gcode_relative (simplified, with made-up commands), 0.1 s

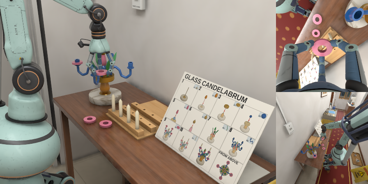R 245 -109 244, 1 0 -100, 100 -7 1, 50, tips 0 -32 146, 28 17 146, -30 17 146. Base. Camera -538 -1146 669, 65 66 -38, 71 -70 -1

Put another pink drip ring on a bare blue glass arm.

G91 G1 X6.7 Y19.6 Z8.9 A0.0 B-0.4 C1.3 S35.4
M100 (index) 0.8 -1.1 0.1
